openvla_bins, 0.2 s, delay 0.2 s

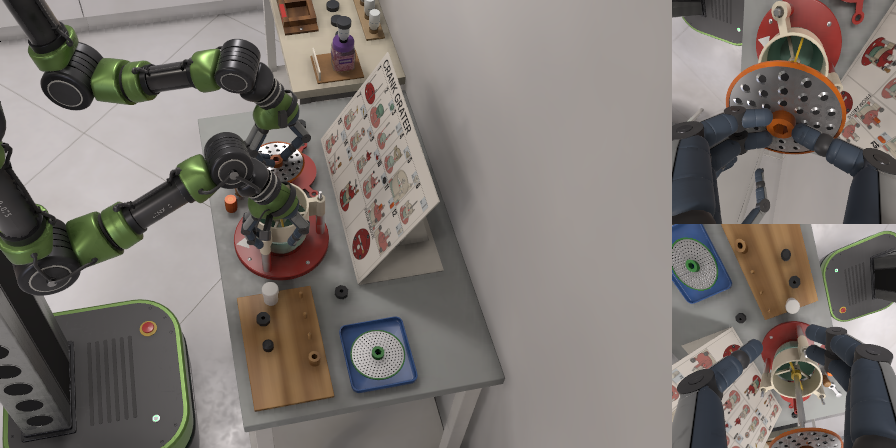R -113 27 1594, -2 58 82, -100 -6 2, 43, tips 0 -31 146, 12 30 147, -12 30 147. L -116 -124 1685, -2 79 61, 91 -24 33, 17, tips 0 16 128, 12 -18 131, -12 -18 131. Base. Camera 1570, 2 -58 -82

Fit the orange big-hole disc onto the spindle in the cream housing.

128 128 128 128 128 128 87 128 128 128 128 128 128 128 128 128 128 128 128 128 128 128 3 128 128 128 128 128 128 128 128 128 128 128 128
